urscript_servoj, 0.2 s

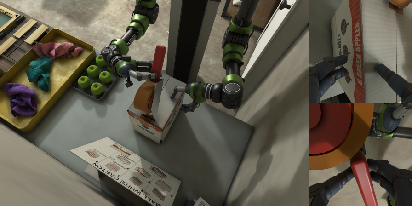R joints 9 -9 113 -68 52 -18, 480 -62 420, 10 98 17, -86 17 -48, 16, tips 0 -15 144, 12 16 147, -12 20 146. L joints 0 3 106 75 -103 89, 471 38 227, 10 -56 -82, -33 -80 50, 48, tips 0 35 146, 12 -30 147, -12 -30 147. Torso joints 754. Base. Camera 890 47 1062, -42 -12 -90, -26 97 -1
servoj([0.1511, -0.1555, 1.9801, -1.1919, 0.9072, -0.3175]) # right
rq_move(223) # right
set_thumb([0.000, -0.015, 0.144]) # right
set_index([0.012, 0.016, 0.147]) # right
set_middle([-0.012, 0.020, 0.146]) # right
servoj([-0.0039, 0.0443, 1.8487, 1.3100, -1.7954, 1.5574]) # left
rq_move(158) # left
set_thumb([0.000, 0.035, 0.146]) # left
set_index([0.012, -0.030, 0.147]) # left
set_middle([-0.012, -0.030, 0.147]) # left
set_torso([0.754])
set_base([0.000, 0.000, 0.0000])

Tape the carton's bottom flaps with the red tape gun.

servoj([0.1504, -0.1634, 2.0490, -1.4278, 0.8745, 0.0115]) # right
rq_move(253) # right
set_thumb([0.000, 0.012, 0.130]) # right
set_index([0.012, -0.007, 0.136]) # right
set_middle([-0.012, -0.011, 0.131]) # right
servoj([-0.0142, 0.0418, 1.8460, 1.2818, -1.7884, 1.5522]) # left
rq_move(189) # left
set_thumb([0.000, 0.023, 0.144]) # left
set_index([0.012, -0.029, 0.146]) # left
set_middle([-0.012, -0.029, 0.146]) # left
